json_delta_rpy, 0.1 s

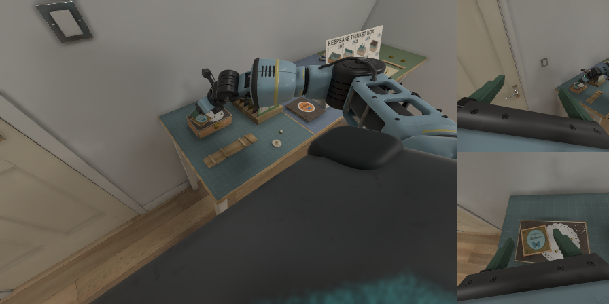R 666 -257 112, 65 19 -74, 29 -96 1, 79. L 338 433 551, 87 -48 -7, -47 -79 -39, 110. Base. Head -34 53. Camera 160 -42 534, 50 -34 -80, -56 -83 0

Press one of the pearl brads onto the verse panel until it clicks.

{"right": {"position": {"x": -1.3, "y": -0.2, "z": 2.2}}}
